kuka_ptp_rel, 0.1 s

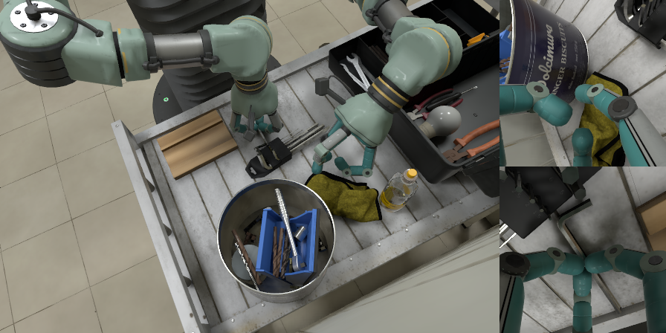R joints 87 14 -107 94 -120 86 27, 475 -20 8, 0 0 -100, -87 -49 0, 2, tips 0 -7 133, 10 5 133, -7 4 133. L joints 57 11 -31 57 -134 97 155, 650 20 81, 10 -75 -65, -93 16 -32, 9, tips 0 0 147, 16 -10 108, -16 -10 109. Torso joints 206. Base. Camera 858 -147 643, -43 9 -90, 44 89 -12

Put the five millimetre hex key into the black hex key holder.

R: PTP_REL {A1 0.81, A2 0.22, A3 0.30, A4 0.93, A5 0.38, A6 0.59, A7 0.26}
R: GRIP(0.0)
L: GRIP(9.5)
